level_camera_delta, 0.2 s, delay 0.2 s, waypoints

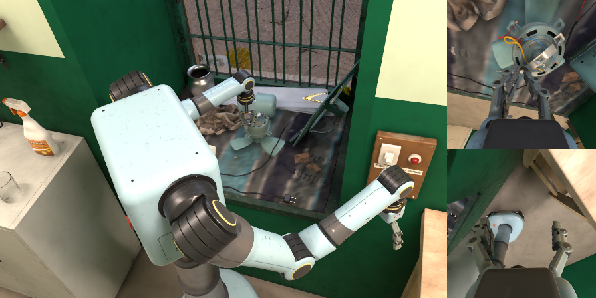R 325 1094 636, 0 100 0, 43 0 -90, 104. L -41 1205 1235, 1 100 0, 100 -1 -4, 11. Camera 1342, -9 73 67, 99 12 0

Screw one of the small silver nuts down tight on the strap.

R500500500 L496499501500569501497
